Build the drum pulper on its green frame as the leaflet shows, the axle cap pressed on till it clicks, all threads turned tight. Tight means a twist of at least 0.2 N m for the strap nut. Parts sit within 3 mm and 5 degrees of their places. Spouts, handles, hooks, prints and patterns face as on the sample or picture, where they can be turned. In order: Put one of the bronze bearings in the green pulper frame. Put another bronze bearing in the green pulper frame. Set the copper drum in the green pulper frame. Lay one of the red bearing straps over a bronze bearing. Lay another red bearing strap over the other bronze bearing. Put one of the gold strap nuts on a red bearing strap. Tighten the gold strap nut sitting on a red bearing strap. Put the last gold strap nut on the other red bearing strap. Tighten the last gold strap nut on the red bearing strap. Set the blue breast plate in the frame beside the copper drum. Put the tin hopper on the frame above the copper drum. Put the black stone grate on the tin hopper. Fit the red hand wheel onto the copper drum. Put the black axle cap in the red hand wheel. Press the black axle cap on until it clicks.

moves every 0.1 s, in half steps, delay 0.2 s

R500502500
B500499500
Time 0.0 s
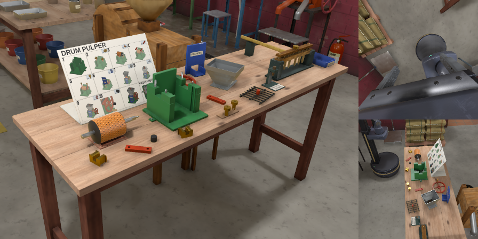C531 R368607357499600500583501556110e446547323

B501496500
B502492501
B504487501
B505483501
B506479502
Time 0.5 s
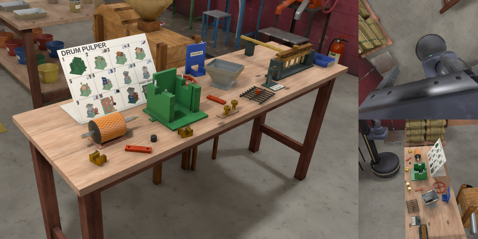C531 R370607359499600500583501556110e448547325

B507475502
B508471502
B509468502
B510464503
B511460503
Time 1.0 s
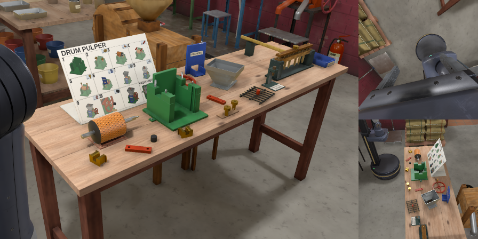C531 R378607369499600500582501557110e455547334

B512456504
B513453504
B513451504
B515446504
B515445504
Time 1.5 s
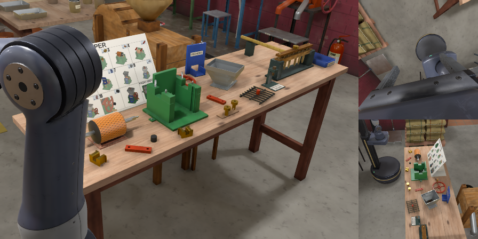C531 R392607386499600500581500558110e469547352

B516443504
B517439505
B518437505
B518434505
B518434505
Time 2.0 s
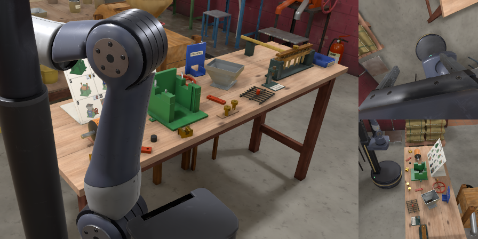C531 R415607413499600500580501559110e494547382

B519433505
B520429505
B520430505
B520429506
B520427506
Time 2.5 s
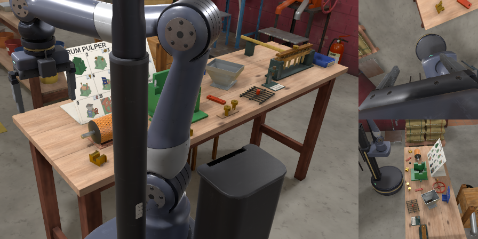C531 R438607442499600500579501561110e517547413

B520428506
B521427506
B520428505
B520427505
B520428506
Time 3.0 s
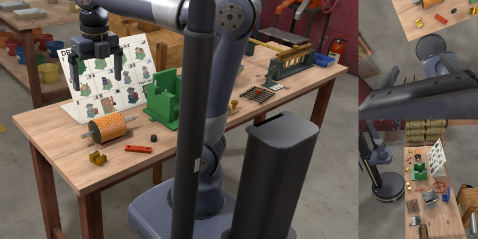C531 R459607470499600500578501563110e537547439

B520429506
B519430505
B519431505
B519433505
B519435505
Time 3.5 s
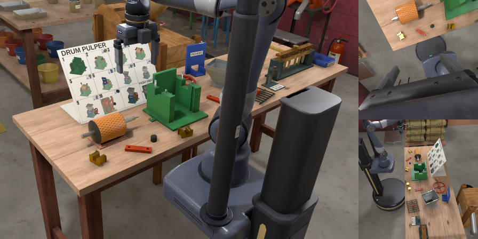C531 R484607505499600500577501564110e565547479

B518437505
B517440505
B516441505
B515443504
B515446504
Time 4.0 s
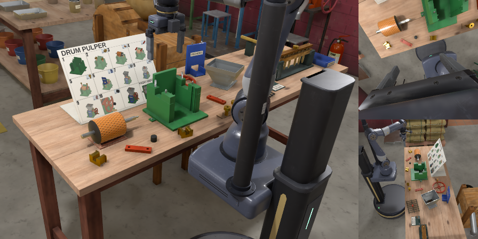C531 R503607532499600500575501566110e584547508

B514450504
B513452504
B512456503
B511460503
R500502500 B511462503
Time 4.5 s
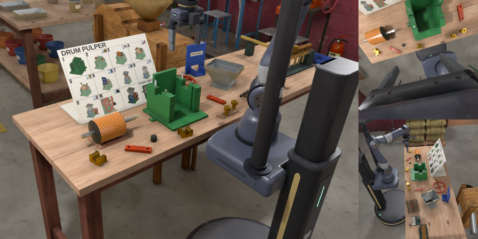C531 R517607553499600500574501567110e597547527

B509467503
B508470502
B507474502
B506478502
B505483501
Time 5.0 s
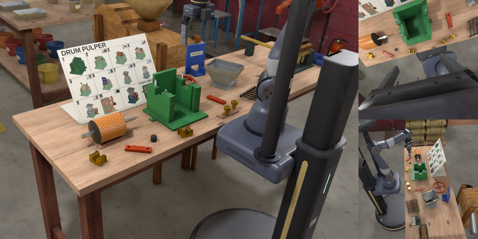C531 R527607569499600500574501568110e609547547

B504487501
B503490501
hold
hold
hold
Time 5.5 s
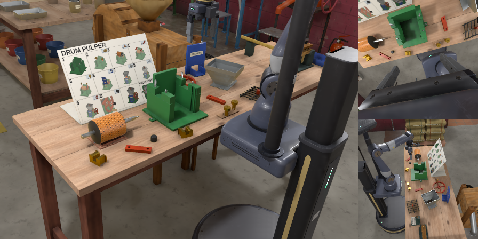C531 R531607575499600500573501568110e613547553

hold
hold
R497514494500498500460
R494530484500496500460
R491552473500486500460
R486572463500472500460
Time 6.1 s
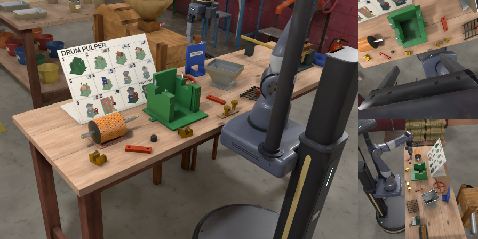C531 R530609574499600500573501569101e613547553

R483582455500456500460
R483584455500446500462
R483584455500440500500
R483584455498440500500
R483584455498442500500
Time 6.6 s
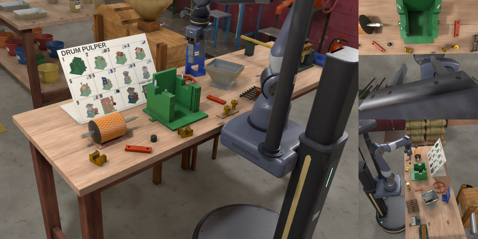C531 R527628563500600500544500590056e607546555

R484586457500442500500
R486584459500442500500
R486586461498442500500
R486588465498442500500
R489588471500448500500
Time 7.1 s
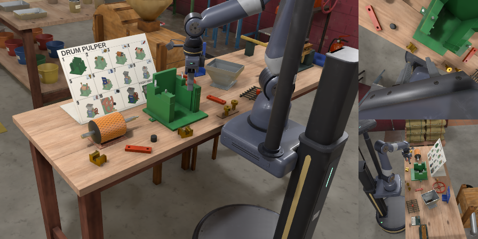C531 R523649552500600500496500600041e595547555

R494584481500462502500
R497576490498476502500
R500552498498490500500
R500532500
R502516500
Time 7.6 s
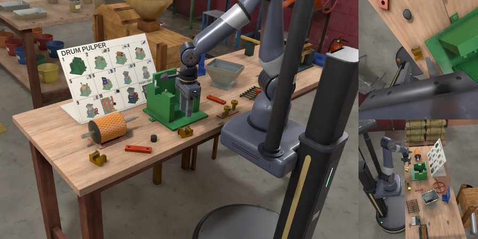C531 R520671545500600500456500590041e577550552

hold
hold
hold
hold
R502512502
R504524500500498500500
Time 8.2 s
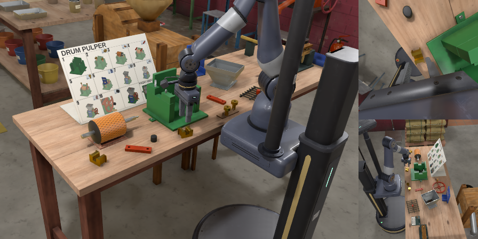C531 R520676545500600500455500589041e573551552

R506538499
R506546499500498502500
R504548500
R502544500
R500542502
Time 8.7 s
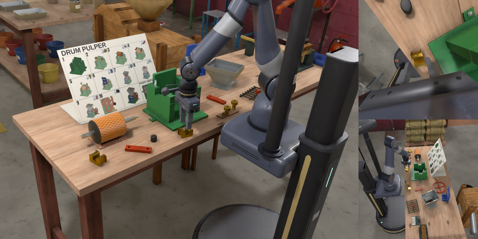C531 R521684545500600500454500589041e568554551

R500536502
R500526500
R500518500
hold
hold
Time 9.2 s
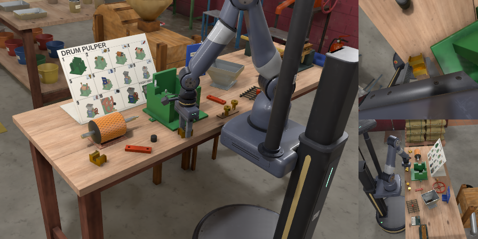C531 R521693545500600500454500589041e558558550

R502502500500500500460
hold
hold
hold
hold
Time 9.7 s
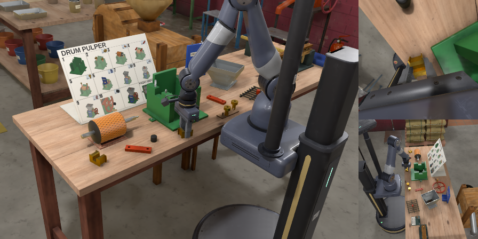C531 R521693545500600500454500589032e558559550

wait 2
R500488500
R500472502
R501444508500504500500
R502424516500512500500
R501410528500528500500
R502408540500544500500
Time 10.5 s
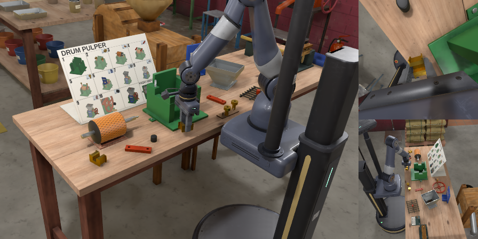C531 R521682547500600500458500591032e568553552

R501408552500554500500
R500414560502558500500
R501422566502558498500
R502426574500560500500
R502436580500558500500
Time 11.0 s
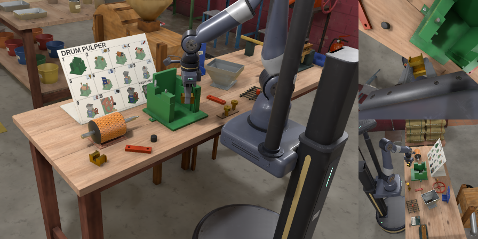C531 R521660559500600500499500600032e585548556

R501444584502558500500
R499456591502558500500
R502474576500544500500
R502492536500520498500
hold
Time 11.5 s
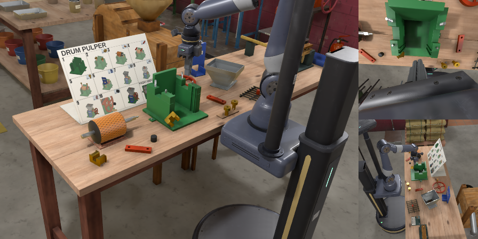C531 R521644582499600500551501586000e593547558

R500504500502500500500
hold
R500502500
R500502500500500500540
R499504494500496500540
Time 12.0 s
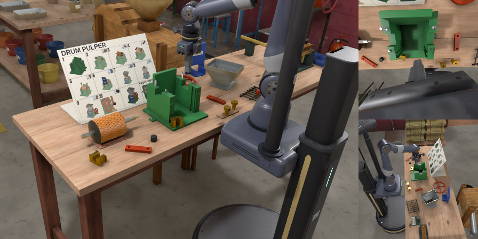C531 R521644584500600500555500584000e592547559

R496504484502490502540
R494506477506476503540
R492506477510462503540
R492506479514454503539
R494504481516450502500
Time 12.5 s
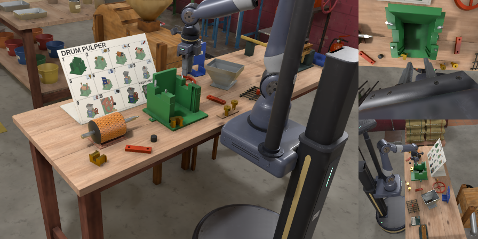C531 R520645580498600504540497592040e593547558

R494504484516448502500
R494504484518446500500
R492506485518446498500
R492506485518448496500
R495506486519448494500
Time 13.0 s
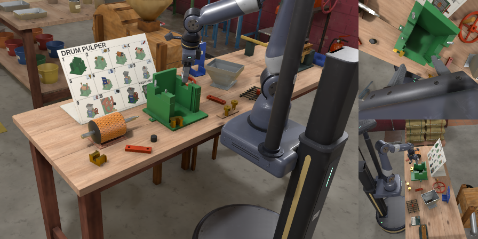C531 R518645575492598517497483598070e596547556

R494504484521448494500
R495504486521450492500
R493504487521452492500
R492506485521452490500
R494506484523450488500
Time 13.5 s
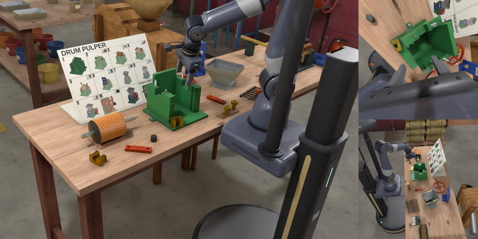C531 R516646571486594531451467580070e596547555

R495506486523450486500
R495508486525452485500
R492508485524454483500
R492508485524454483500
R495508486526454481500
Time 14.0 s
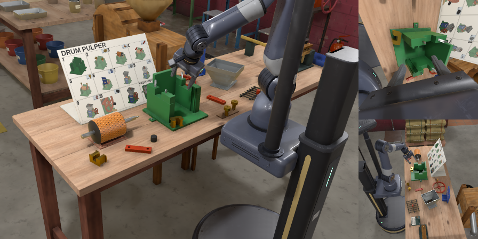C531 R515648567480588543417461541070e594547554

R495510488526456479500
R495510488526458479500
R495512488528456477500
R495514488528458477500
R495518490528460477500
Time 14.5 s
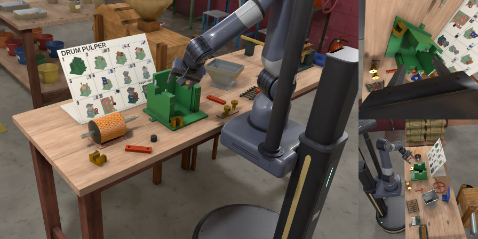C531 R513650563475580555404474494070e589548551

R497522492524466477500
R497528494520474482500
R498528496513482489500
R500524498506492495500
R500516500
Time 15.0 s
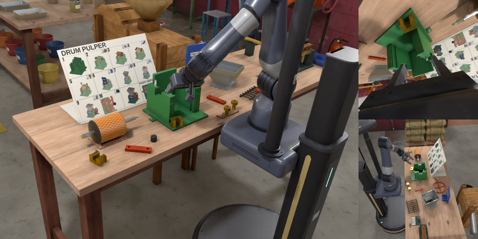C531 R512655561471571564408498460070e581550546

hold
hold
R502502502
hold
hold
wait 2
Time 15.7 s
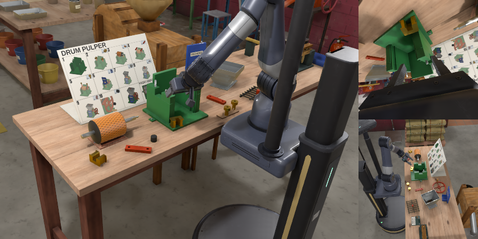C531 R512658560470571564409500458070e578551544

hold
hold
R500504502
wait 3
R503510494500498500500
R505520489500496498500
R505534491
R503546494500498500500
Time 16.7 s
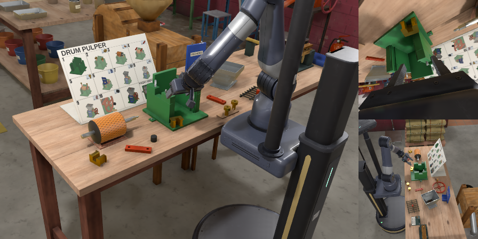C531 R512659560470571564410500457070e577551544

R502552496
R500554500
R500554502
R500552500
R502546500
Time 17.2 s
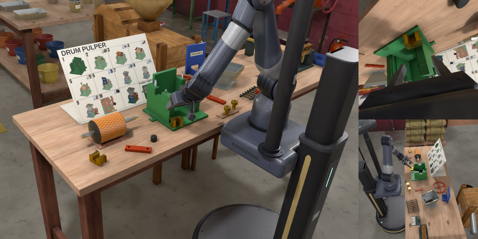C531 R513673559469571564410501456070e565556538

R502544500
R500540500
R500534500
R500526500500498502500
R502518502
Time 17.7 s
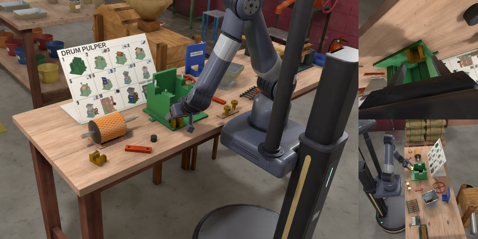C531 R513684559470571564410501456070e556563533

R502508502500500500500
R500504500
R500502500
hold
R500500502500500500460
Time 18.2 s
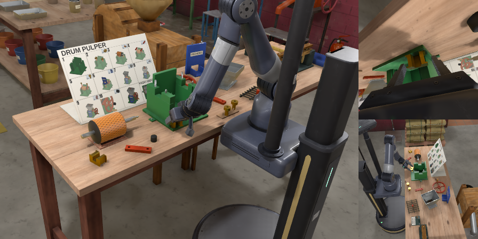C531 R513686559469571564410500456070e554564532

R500502500500500500460
R500502500500500500460
R502502500500500500460
R500500500500500500460
R500500502500500500490
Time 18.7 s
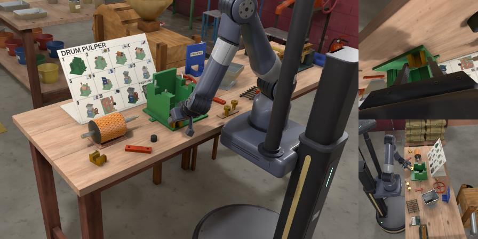C531 R513686559469571564410500456050e554564532

R500500502500500500490
R502502500500500500490
hold
hold
hold
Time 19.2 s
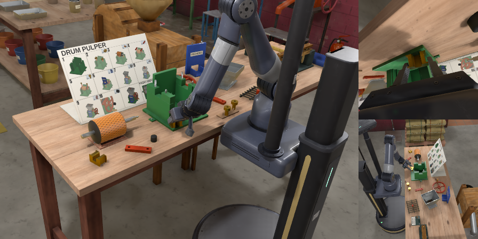C531 R513686559469570564410501456050e554564532

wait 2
R502488502
R502474500498502502500
R501460494495510509500
R502456484494520517500
R502464478488530525500
R502476476485538532500
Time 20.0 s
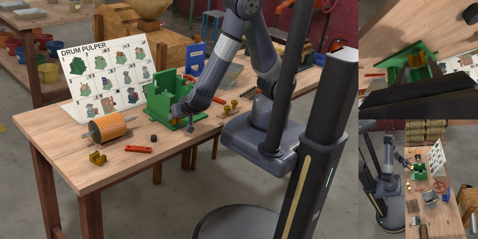C531 R513680558470571563408496461050e561560534

R500486476484544536500
R498492476486544538500
R496496476486544536500
R492496479486542536500
R490498481486542536500
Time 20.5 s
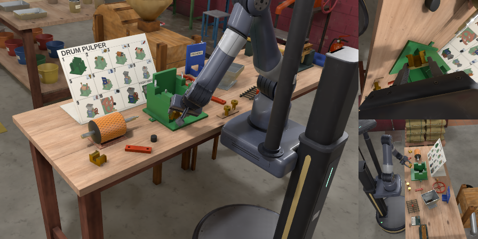C531 R513675551472571565407464499050e563559532

R486500481486542538500
R484502484486544538500
R482502486486544538500
R481504490486542536500
R479504492488542537500
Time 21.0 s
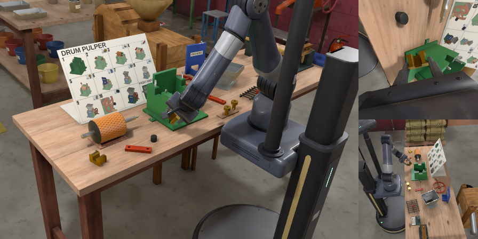C531 R509674546474571566429440537050e562560530

R479504496488544537500
R478504496488542537500
R478504500488542537500
R478506500488544537500
R478506502490542537500
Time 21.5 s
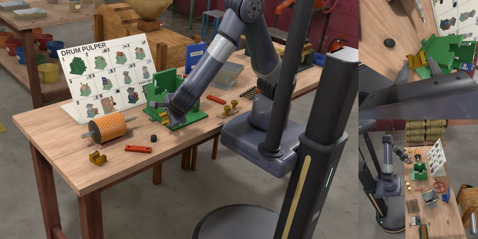C531 R504675544477571567473430566050e557563528

R478506502490542539500
R478508504490544539500
R478508504490542537500
R481508506490542537500
R481508506490542539500
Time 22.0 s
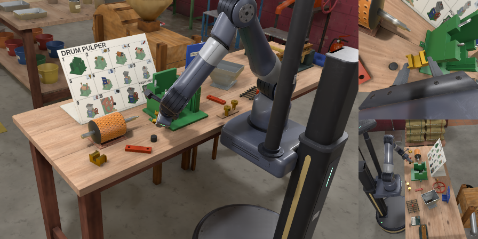C531 R497677544480571568527437573050e552567528

R479508506490544539500
R481508508492544539500
R481510508492544539500
R481512508492542539500
R479514510492540539500
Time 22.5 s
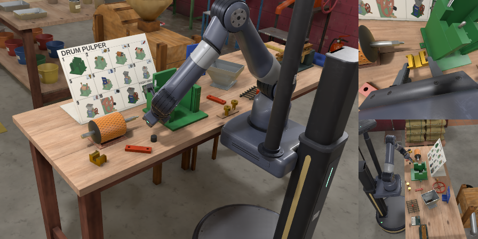C531 R491679546484571569576465554050e546571528

R477518510494540537500
R479528510495534531500
R483534508496526524500
R490532505497514514500
R498524502
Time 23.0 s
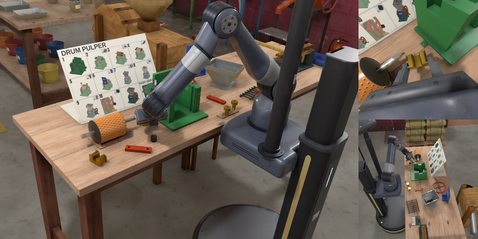C531 R485684548486571569596493526050e541576528

R502514502
hold
hold
hold
hold
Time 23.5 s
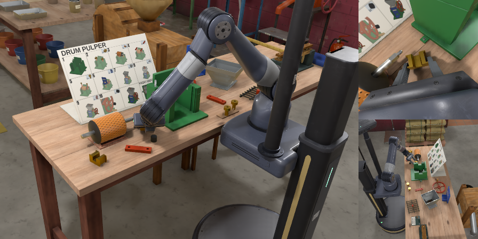C531 R484689549486571569598500520050e538580528

R500502500
R500504500
R502506500
R502508500
R502512500
R500512500
R500508500
